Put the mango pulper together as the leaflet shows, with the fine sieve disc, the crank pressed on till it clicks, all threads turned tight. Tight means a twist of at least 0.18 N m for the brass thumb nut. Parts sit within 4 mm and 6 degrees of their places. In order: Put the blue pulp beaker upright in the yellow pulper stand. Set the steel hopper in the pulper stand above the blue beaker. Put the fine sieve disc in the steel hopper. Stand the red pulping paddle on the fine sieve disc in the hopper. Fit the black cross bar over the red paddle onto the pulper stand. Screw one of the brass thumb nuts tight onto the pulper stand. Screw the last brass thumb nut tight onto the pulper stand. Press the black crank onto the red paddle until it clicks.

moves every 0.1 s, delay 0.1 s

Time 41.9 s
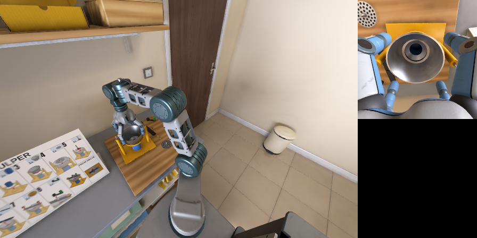C542 R428627369499600500401499513128t500427657i575500658m500574658r426500658e491557334

R453477464500505499500t500513500i488500500m500488500r512500500e464507494
R449479466500505500500t500513500i488500500m500488500r512500500e456506491
R447479474500506500500t500512500i488500500m500488500r512500500e452503490
R454478500500506500500t500512500i488500500m500488500r512500500e449507498
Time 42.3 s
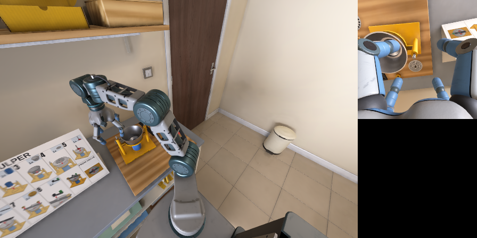C542 R409616356500600500402500520097t500444657i560500658m500560658r440500658e476559331

R465478530500506500500t500512500i488500500m500488500r512500500
R481485552500506500500t500512500i488500500m500488500r512500500
R494496561500505500500t500512500i487500500m500487500r513500500
R500517558501505501500t500512500i487500500m500487500r513500500
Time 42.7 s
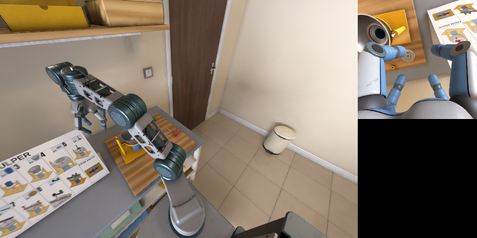C542 R394607364500600499404501529068t500459657i546500658m500546658r454500658e455565334

R501538550501506500500t500512500i487500500m500487500r513500500
R502552538501506500500t500512500i487500500m500487500r513500500
R501560526501506500500t500505500i487500500m500487500r513500500e509503511
R501562515501506501500t500505500i494500500m500494500r506500500e508499505
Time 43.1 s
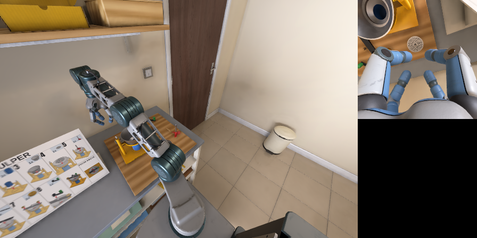C542 R394624386501600499407501538034t500476657i529500658m500529658r471500658e451573345

R501559508501505501500i494500500m500494500r506500500
R502549505501504500500t500504498i494500497m500494497r506500497
R502536503500503500500t500501500i498500499m500498499r502500499
R501519500i499500500m500499500r501500500
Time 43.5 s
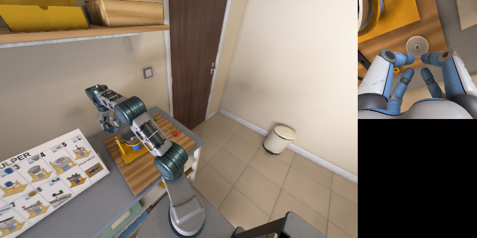C542 R394644389501600500410501544024t500480657i522500657m500522657r478500657e452574347

R501506500t500499501
hold
hold
R500511501
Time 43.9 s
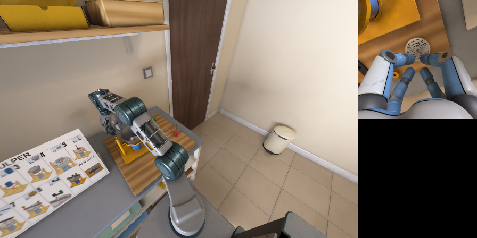C542 R394649389500600500410500544023t500479657i521500657m500521657r479500657e452575347

R500522501
R499532500
R499535500
R500530500
